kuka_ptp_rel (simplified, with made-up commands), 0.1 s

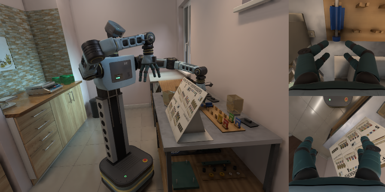R joints 116 20 -90 95 115 -97 -14, 411 -18 320, 0 0 -100, 0 100 0, 112, tips 19 -66 131, 19 66 131, -19 66 131, -19 -66 131. L joints 78 54 -86 71 -95 82 -27, 550 377 76, 0 0 -100, 71 -71 0, 38, tips 19 27 131, 19 -27 131, -19 -27 131, -19 27 131. Torso joints 669. Base. Camera 1021 -686 494, -68 67 -30, 72 69 -9

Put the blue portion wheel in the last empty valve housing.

L: PTP_REL {A1 -0.62, A2 -0.29, A3 -0.13, A4 -0.49, A5 -0.13, A6 -0.74, A7 -0.16}
L: GRIP(38.5)
